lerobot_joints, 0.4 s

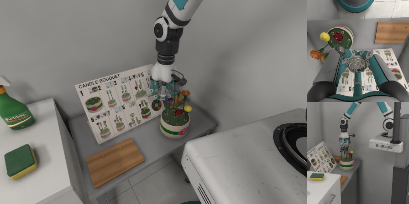R joints -17 20 124 1 36 -31, 468 126 267, 0 1 -100, 67 74 0, 14, tips 0 -15 142, 8 -2 144, 8 10 142, -9 14 144, -14 -5 144. Torso joints 798. Camera 20 334 628, 73 -27 -62, -33 -94 2
{"j1.pos": -16.8, "j2.pos": 19.8, "j3.pos": 124.2, "j4.pos": 0.7, "j5.pos": 35.8, "j6.pos": -31.4, "grip.pos": 9, "thumb_x.pos": 0.0, "thumb_y.pos": -14.6, "thumb_z.pos": 142.1, "index_x.pos": 7.7, "index_y.pos": -2.3, "index_z.pos": 144.5, "middle_x.pos": 7.9, "middle_y.pos": 10.5, "middle_z.pos": 141.6, "ring_x.pos": -9.5, "ring_y.pos": 14.0, "ring_z.pos": 143.9, "little_x.pos": -13.9, "little_y.pos": -5.2, "little_z.pos": 143.6, "t1.pos": 797.5}

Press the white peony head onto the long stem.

{"j1.pos": -6.5, "j2.pos": 16.8, "j3.pos": 120.8, "j4.pos": 0.5, "j5.pos": 42.4, "j6.pos": -41.3, "grip.pos": 0, "thumb_x.pos": 0.0, "thumb_y.pos": -12.7, "thumb_z.pos": 141.2, "index_x.pos": -7.4, "index_y.pos": 3.6, "index_z.pos": 134.4, "middle_x.pos": 3.5, "middle_y.pos": 5.5, "middle_z.pos": 138.2, "ring_x.pos": -2.6, "ring_y.pos": 2.6, "ring_z.pos": 136.8, "little_x.pos": -2.0, "little_y.pos": 1.2, "little_z.pos": 135.7, "t1.pos": 797.5}
